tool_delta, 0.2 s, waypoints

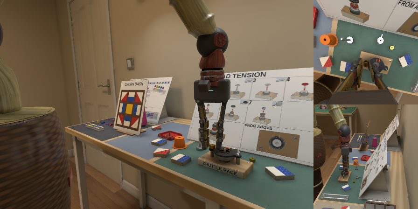R 152 186 509, -1 100 0, 88 1 -47, 22. Base. Camera 251, -1 13 99, 100 5 0

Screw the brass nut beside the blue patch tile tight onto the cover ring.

R500501500500500442500 B500500500
